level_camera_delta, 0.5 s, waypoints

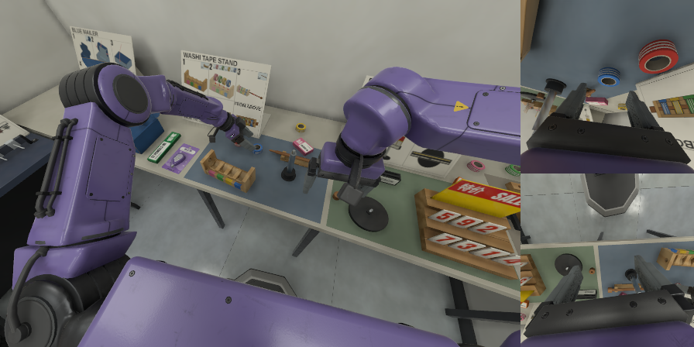R 156 348 196, 0 100 0, -98 0 21, 94. L -41 537 540, 62 78 9, -15 1 99, 72. Base. Head 12 55. Camera 1401, 0 82 57, 100 0 0

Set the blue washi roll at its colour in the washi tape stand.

R500500499 L518544504501502498500
